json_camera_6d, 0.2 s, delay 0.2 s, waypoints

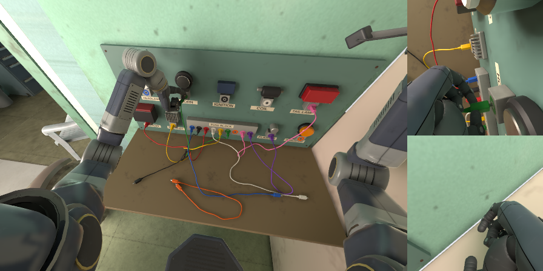R 455 -225 308, 66 0 75, 22 -96 -19, 25, tips 17 20 106, 16 75 107, 6 44 74, -10 40 66, -21 39 59. L -80 -145 610, 77 2 64, 53 -56 -63, 1, tips 16 -35 106, 18 -58 110, 7 -45 63, -10 -44 55, -22 -42 50. Base. Camera 655, 0 -65 -76
{"right": {"position": [0.455, -0.225, 0.308], "rotation": [-0.722, -0.292, 0.628, 0.218, -0.956, -0.195], "gripper": 0.025, "thumb": [0.017, 0.020, 0.106], "index": [0.016, 0.075, 0.107], "middle": [0.006, 0.044, 0.074], "ring": [-0.010, 0.040, 0.066], "little": [-0.021, 0.039, 0.059]}, "left": {"position": [-0.080, -0.145, 0.610], "rotation": [-0.345, -0.827, 0.443, 0.533, -0.561, -0.633], "gripper": 0.001, "thumb": [0.016, -0.035, 0.106], "index": [0.018, -0.058, 0.110], "middle": [0.007, -0.045, 0.063], "ring": [-0.010, -0.044, 0.055], "little": [-0.022, -0.042, 0.050]}, "base": [0.000, 0.000, 0.000]}

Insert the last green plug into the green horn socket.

{"right": {"position": [0.456, -0.225, 0.308], "rotation": [-0.721, -0.292, 0.628, 0.218, -0.956, -0.195], "gripper": 0.025, "thumb": [0.017, 0.019, 0.106], "index": [0.016, 0.075, 0.107], "middle": [0.006, 0.044, 0.074], "ring": [-0.010, 0.040, 0.065], "little": [-0.021, 0.039, 0.058]}, "left": {"position": [-0.079, -0.154, 0.616], "rotation": [-0.374, -0.794, 0.479, 0.539, -0.607, -0.584], "gripper": 0.000, "thumb": [0.021, -0.061, 0.086], "index": [0.026, -0.028, 0.082], "middle": [0.007, -0.045, 0.062], "ring": [-0.010, -0.044, 0.055], "little": [-0.022, -0.042, 0.051]}, "base": [0.000, 0.000, 0.000]}
